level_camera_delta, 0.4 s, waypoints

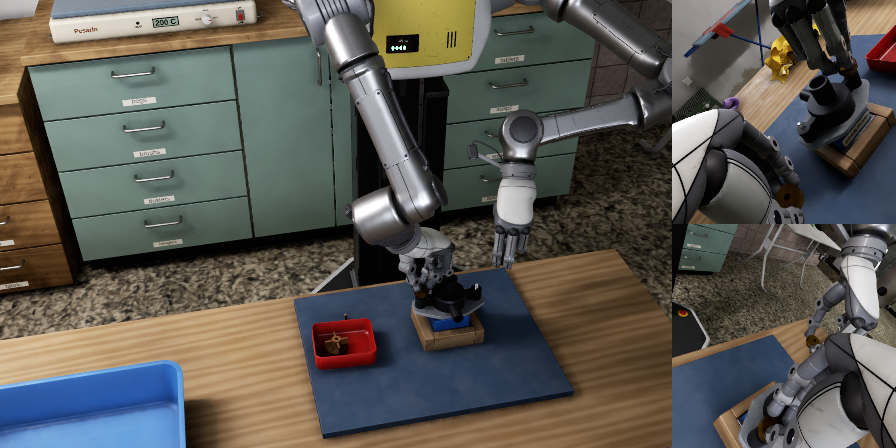R 124 919 1062, 0 100 0, 81 0 59, 7, tips 17 38 134, 25 62 135, 7 61 134, -11 44 72. L 282 935 1152, 0 100 0, 15 0 99, 17, tips 16 -33 134, 26 -67 135, 7 -67 135, -11 -47 60. Base. Camera 1061, -2 59 80, 100 3 0

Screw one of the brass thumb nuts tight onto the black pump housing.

R500504500500597500493t500508498i499496498m500499500r500500498 L499500501500500500485t499477492i497514495m499509496r500500500 B500500500
